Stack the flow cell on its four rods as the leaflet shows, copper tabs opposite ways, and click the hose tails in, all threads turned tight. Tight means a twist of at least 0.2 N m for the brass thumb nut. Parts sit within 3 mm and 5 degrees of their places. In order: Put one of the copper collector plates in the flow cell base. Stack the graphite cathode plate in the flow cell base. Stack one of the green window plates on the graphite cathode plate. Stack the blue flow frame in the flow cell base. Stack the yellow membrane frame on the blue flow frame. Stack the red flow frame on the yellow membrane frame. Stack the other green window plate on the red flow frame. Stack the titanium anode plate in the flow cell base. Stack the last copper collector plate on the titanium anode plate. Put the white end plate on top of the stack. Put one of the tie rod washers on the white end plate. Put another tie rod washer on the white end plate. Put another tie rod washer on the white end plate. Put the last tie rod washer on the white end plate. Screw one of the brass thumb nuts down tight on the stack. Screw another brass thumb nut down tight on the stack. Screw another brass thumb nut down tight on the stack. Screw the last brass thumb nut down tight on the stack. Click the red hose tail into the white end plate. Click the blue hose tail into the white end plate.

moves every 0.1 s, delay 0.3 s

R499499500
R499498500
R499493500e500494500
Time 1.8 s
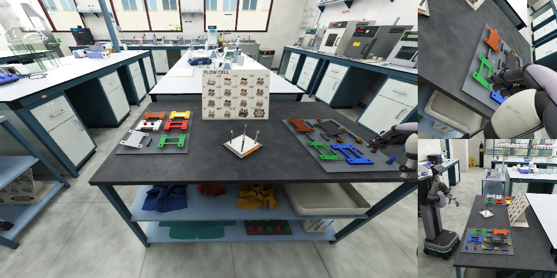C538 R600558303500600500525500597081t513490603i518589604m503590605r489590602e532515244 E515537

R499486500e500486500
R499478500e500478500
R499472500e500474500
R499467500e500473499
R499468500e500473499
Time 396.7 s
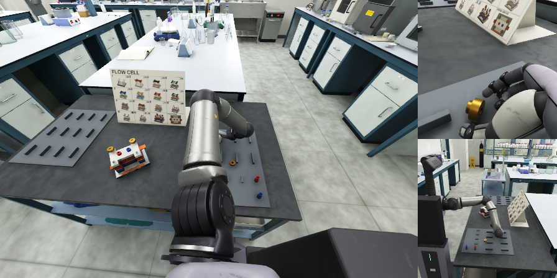C549 R502645361441570459443500582027t513512604i513567605m505536563r491534555e498564334 E414549

Rt500505500i500495500
hold
hold
Rt500504500i500496500
Rt500504500i500496500
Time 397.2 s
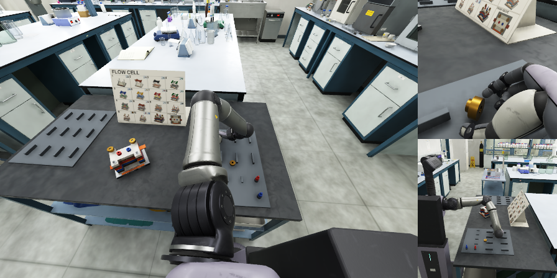C549 R502646361441570459443500582024t513514605i513565605m505536563r491534555e499565334 E414549

Rt500504500i500496500
Rt500504500i500496500
Rt500504500i500496500
Rt500504500i500496500
Rt499502500i499500500
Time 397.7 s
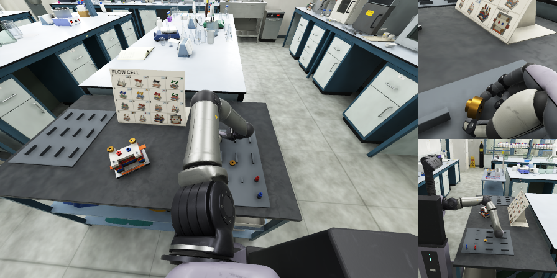C549 R502646361441570459443500582015t513520605i513559605m505536563r491534555e498565334 E414549

Rt500505499i501495499m500500499
Rt500511497i501489497m500500497r500500498
Rt501516495i502484495
Rm500500497r500500497
Rt501516495i502484495m500500497
Rr500500498
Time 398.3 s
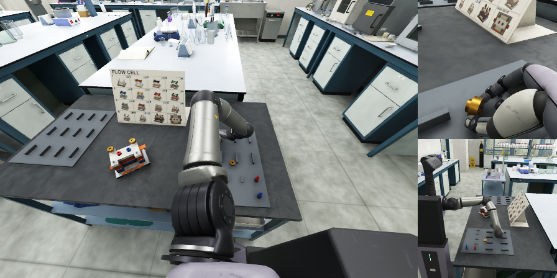C549 R502646361441570459443500582011t513523604i513556605m505536561r491534554e498565334 E414549

Rm500500497r500500498
Rr500500498
hold
Ri503484495m500500498r500501498
R500498499
R500490499
R499481499m500501498r500501498
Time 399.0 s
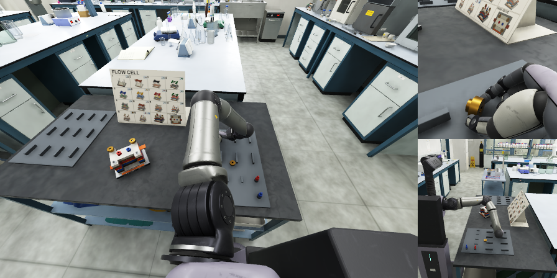C549 R502646361441570459443500582010t513524604i512556605m506537556r491534550e498565334 E414549

R498475501e494484497
R496474502501501499500
R496479503502503495500
R495486503505506489500
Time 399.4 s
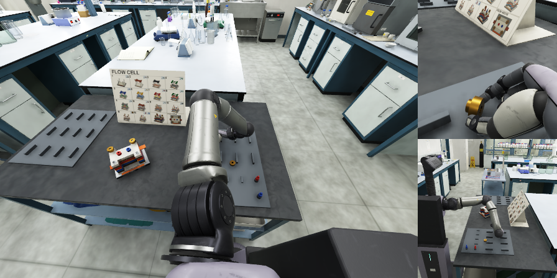C549 R502643361441570459443500582010t512524604i513556605m506537554r491535549e497563334 E414549

R495492503507508484500
R494495502508509482500
R494497502508509481500
R494498502508509481500
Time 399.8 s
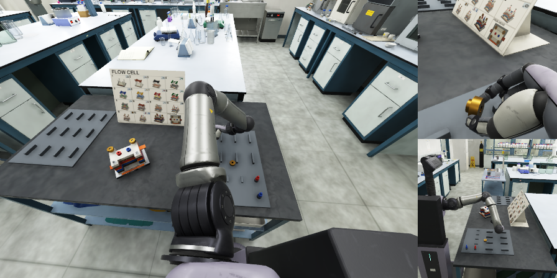C549 R501636363444573462445501584010t512524604i513556605m506538553r491536547e494556332 E414549

R494499502508510480500t503515496
R494500502508510480500
R494500501509510480500
R494501501509510480500
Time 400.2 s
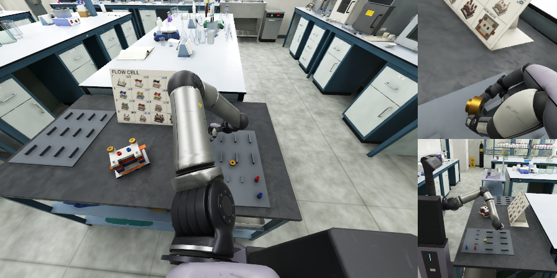C549 R500636364457587475455503589010t512524604i513556605m506538553r491536547e485548328 E414549

R494501500509510480500
R494502500508510480500
R494502499507510480500
R495502498505510480500
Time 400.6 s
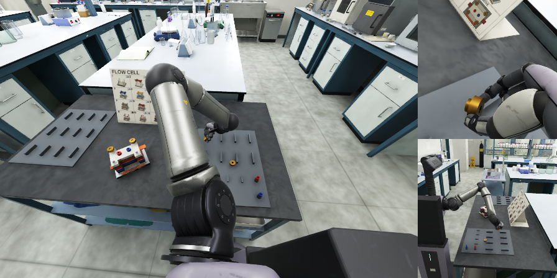C549 R499636366476596489467503594011t514523604i513556605m506538553r491536547e475542322 E414549

R495502497503510480500
R496502497502509479500
R495503498501509479500
R496503497501510478500
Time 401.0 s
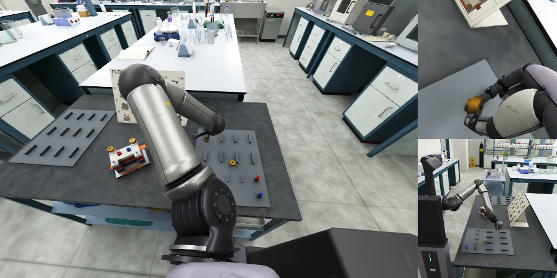C549 R498637366498600498479501598011t514523605i513556605m506538553r491536547e464540315 E414549

R496503497500510479500
R496503496500510479500
R496503496500510479500
R496504496500510478500
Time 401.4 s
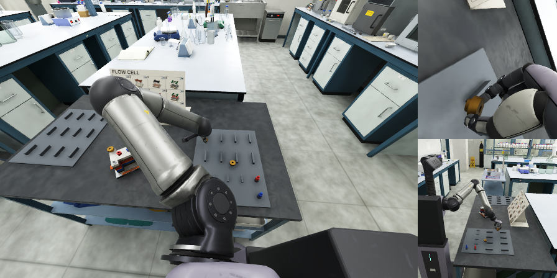C549 R497639366522597499490503599011t514523605i513556605m506538553r491536547e453543307 E414549

R496504495501510478500
R497504494501510479500
R498504494501510479500t500515495i502485495
R498504494500509480500
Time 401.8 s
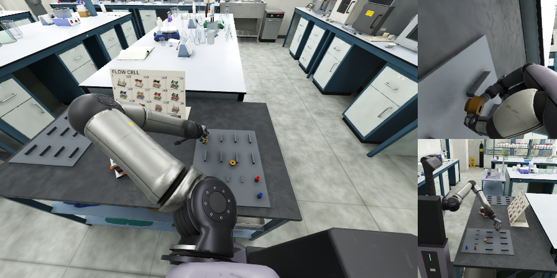C549 R497640365545589495503504600011t514523605i513556605m506538553r491536547e444549300 E414549

R498503495500507485500
hold
hold
hold
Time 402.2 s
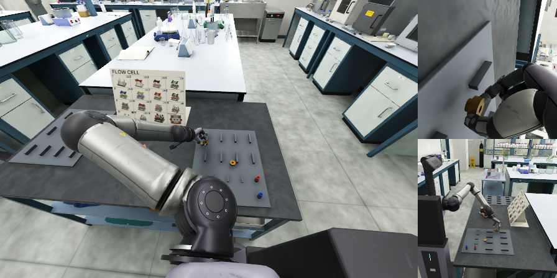C549 R497641363565576489516501599011t514524604i513556605m506538553r491536547e439556296 E414549

hold
hold
hold
R501499499
